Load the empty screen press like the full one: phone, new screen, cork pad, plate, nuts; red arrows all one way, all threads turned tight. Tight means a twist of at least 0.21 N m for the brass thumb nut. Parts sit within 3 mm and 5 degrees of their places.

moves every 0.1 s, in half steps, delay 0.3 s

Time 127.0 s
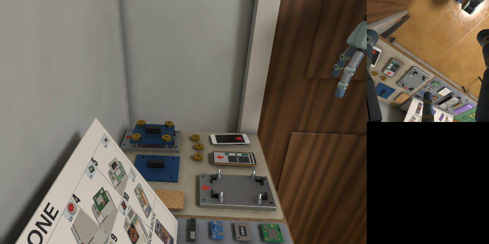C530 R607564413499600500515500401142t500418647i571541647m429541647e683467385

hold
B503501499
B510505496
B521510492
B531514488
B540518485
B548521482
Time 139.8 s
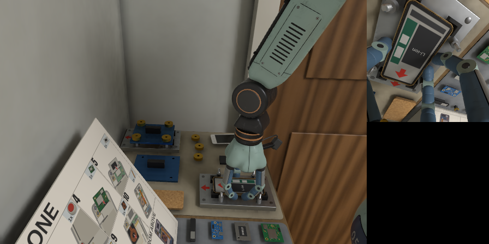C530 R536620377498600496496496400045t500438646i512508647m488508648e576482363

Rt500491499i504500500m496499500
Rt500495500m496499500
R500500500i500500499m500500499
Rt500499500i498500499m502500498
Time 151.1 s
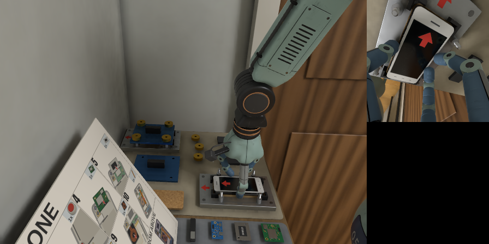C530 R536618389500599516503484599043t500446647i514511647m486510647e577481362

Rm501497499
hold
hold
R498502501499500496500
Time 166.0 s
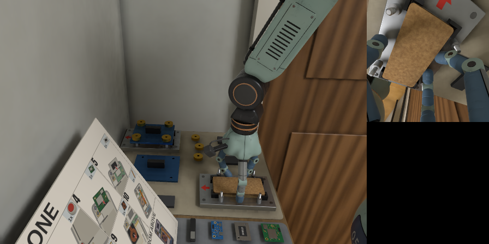C530 R536620390500600504504496600059t500429646i517511647m481511648e576482366

R500496511502500499500
R495472510
R486450507500500500500
R449452517498500501500t500501500
R409466530
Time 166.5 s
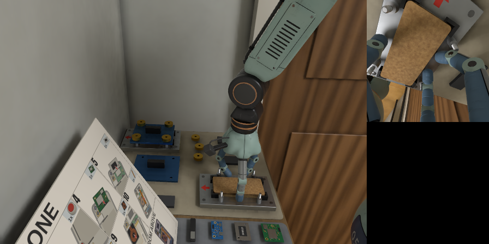C530 R536619391500600505504495600059t500430646i518511647m481511648e576482366

R382482540497500499500
R375496543496500500500
R373502543
R377502542496500501500
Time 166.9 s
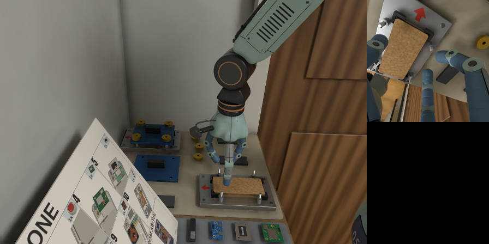C530 R525610395500600504504496600059t500431646i518511647m481511648e577482366

R386506538
R404514534499500503500
R440526522
R476534509
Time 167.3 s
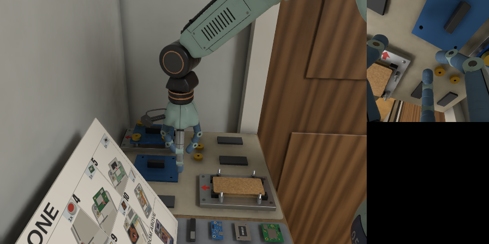C530 R497609404501600501504499600059t500431646i518511647m481511648e561496373

R494524502
hold
R500500500
hold
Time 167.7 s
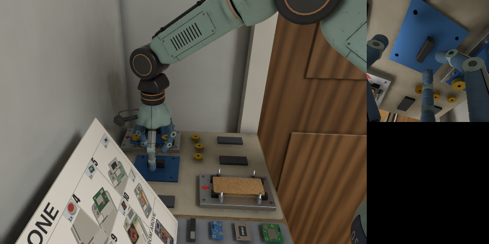C530 R483614408501600500504500600059t500431646i519511647m481511648e552509377

R500502500
R500514500
R500526500
R500528500
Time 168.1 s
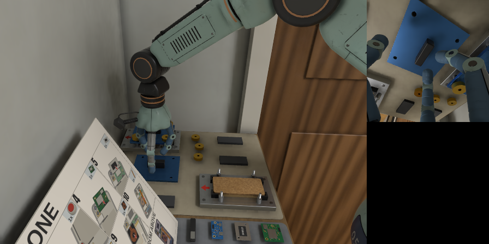C530 R483615408500600500504500600059t500431646i519511647m481511648e552509377

R500524500
R500514500
hold
hold
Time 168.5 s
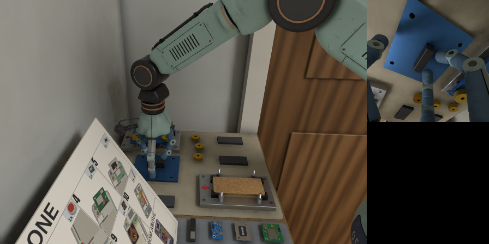C530 R483620408500600500504500600059t500431646i519511647m481511648e551511378

Rt500514501
Rt500528501
Rt500519503
Rt500515503
Rt500514502
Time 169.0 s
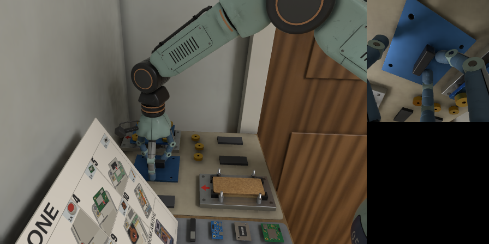C530 R483621408500600500504500600056t500435647i519511647m481511648e550512378

Rt500517500
Rt500519499
Rt500518498
Rt500516497
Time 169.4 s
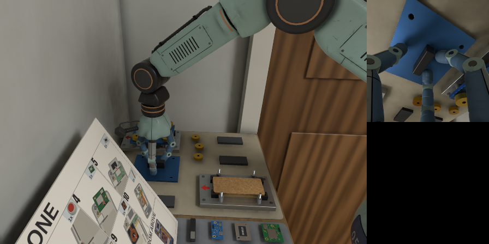C530 R483621408500600500504500600039t500460650i519511647m481511648e550512378

Rt500511497
Rt500514495
Rt500516493i501500500m499500500
R500496500t500518491
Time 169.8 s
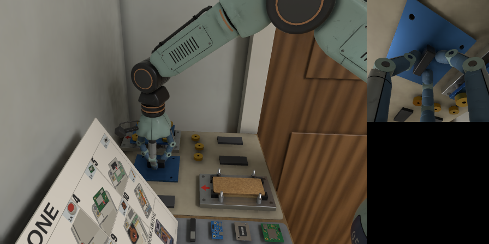C530 R483621408500600500504500600025t500482649i519511647m481511648e550512378

R500474500t500517490
R506448498
R522428492t500511492
R542422480t500507495m500494499
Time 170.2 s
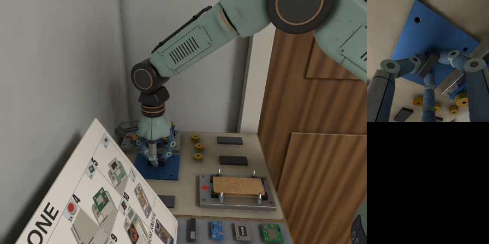C530 R483621408500600500504500600023t500490647i519515647m481515648e550512378

R567440468
R585468459
R592488455
R594496454
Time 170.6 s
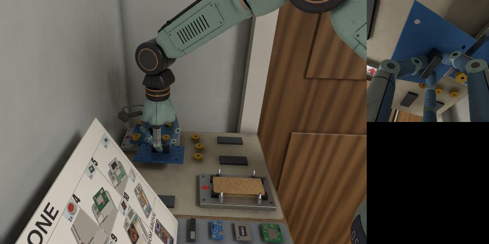C530 R488607406500600500504500600024t500492644i519518648m481517648e557501375

R596498453
R596498453
R594498454
R590500456
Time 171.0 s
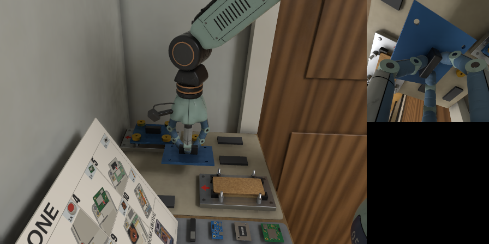C530 R507603397499600500504500600024t500492644i519517648m481517648e570487368

R574510464
R554520473
R529524487
R509524496
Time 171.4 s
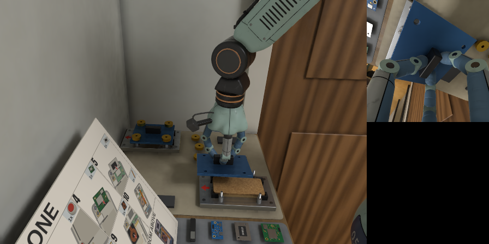C530 R528603388499600500504500600024t500492644i519517648m481517648e583477362

R500516500
hold
hold
hold
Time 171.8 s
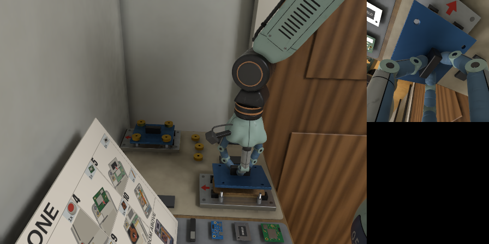C530 R536609384500600500504500600024t500492644i519517648m481517648e584477361

R500500496512502498500
R502502493525502497500
R501500491527500498500
R499498492523500500500
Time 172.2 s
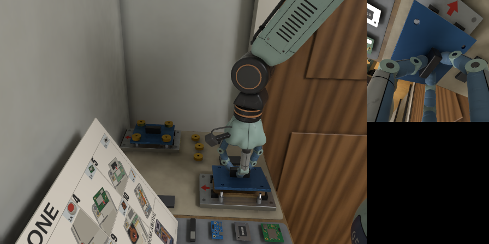C530 R536609384500600500504500600024t500492644i519517648m481517648e584477361

R499500496513500500500
hold
hold
hold
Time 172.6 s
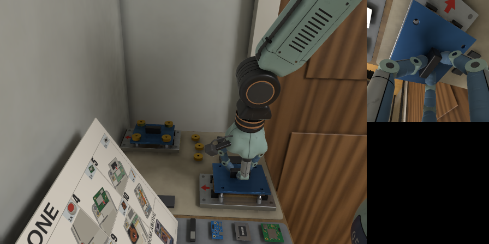C530 R536610383501598518505482598024t500491644i519517648m481517648e583477357

R502504499
R500510500503500501500
R500512500
R500510500
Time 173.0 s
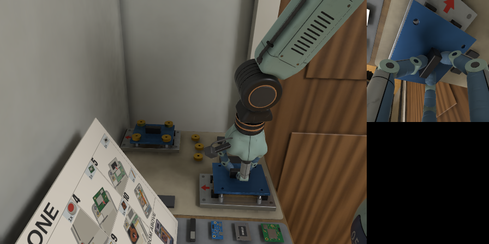C530 R536610383501598519505481598024t500491644i519517648m481517648e583477357

hold
hold
hold
R500508500
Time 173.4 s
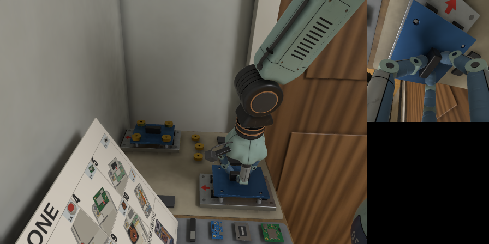C530 R536612383501598520505480598024t500491644i519517648m481517648e581478357

R500514500502500499500
R500510500
hold
hold
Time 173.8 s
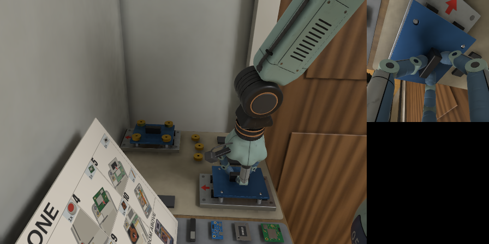C530 R536613383501598520505480598024t500491644i519517648m481517648e580478357

R500500500t500498502i500496500m500496500
Rt500499501i500499500m500499500
Rt500499500i501501500m499501500
Rt500499499i503502500m497502500
Rt500496499i505503500m495503500
Rt500485500i508501499m493501499
